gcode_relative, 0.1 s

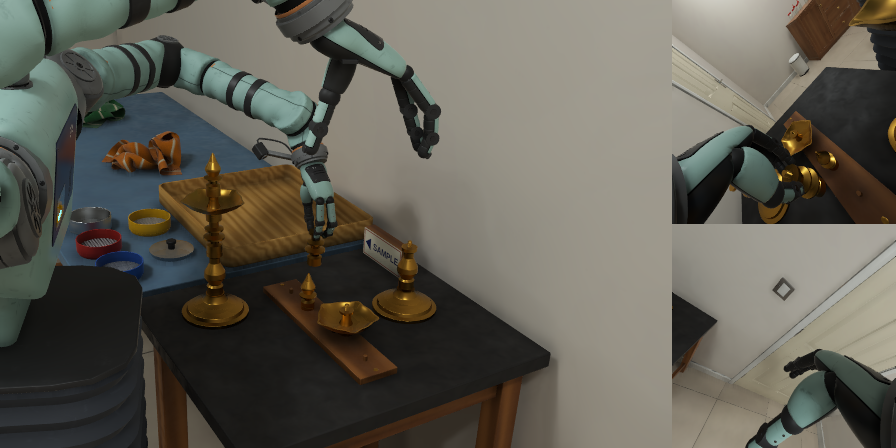R 417 -334 490, 0 0 -100, 100 0 0, 81, tips 13 -10 103, 18 89 104, 3 90 105. L 474 251 142, 0 0 -100, -36 93 0, 19, tips 12 -21 104, 19 -52 106, 3 -52 105. Base. Camera 263 -981 701, 18 90 -40, 98 -18 5

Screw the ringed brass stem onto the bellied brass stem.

T2 G91 G1 X13.4 Y-4.1 Z10.8 A-0.4 B0.0 C5.9 S4.1
